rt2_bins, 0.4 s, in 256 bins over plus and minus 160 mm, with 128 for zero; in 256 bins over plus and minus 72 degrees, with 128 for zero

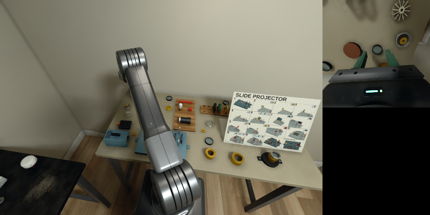R 664 309 48, 0 -1 -100, -17 99 -1, 55. Base. Camera -87 16 751, 70 12 -70, 17 -99 0

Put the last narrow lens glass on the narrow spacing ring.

0 129 130 106 128 128 128 128 128 128 128
